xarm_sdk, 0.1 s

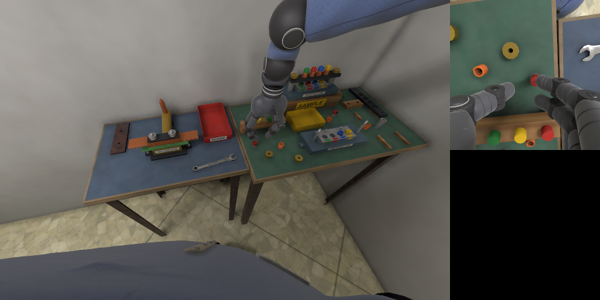R 583 -2 74, 0 -1 -100, -30 95 -1, 29, tips 0 -26 177, 15 25 178, -15 25 178. Base. Camera 127 17 555, 57 16 -80, 27 -96 0
arm.set_servo_cartesian([582.8, -1.8, 74.1, -179.6, -0.4, -162.5])
arm.set_gripper_position(160)
arm.move_thumb(0.0, -26.5, 176.7)
arm.move_index(15.2, 24.7, 178.4)
arm.move_middle(-15.2, 24.7, 178.2)
base.move(0.0, 0.0, 0.0)

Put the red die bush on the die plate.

arm.set_servo_cartesian([576.8, 12.4, 59.5, -179.9, -0.2, -160.6])
arm.set_gripper_position(159)
arm.move_thumb(0.0, -26.9, 176.7)
arm.move_index(15.2, 24.6, 178.3)
arm.move_middle(-15.2, 24.6, 178.1)
base.move(-0.1, 0.1, 0.0)
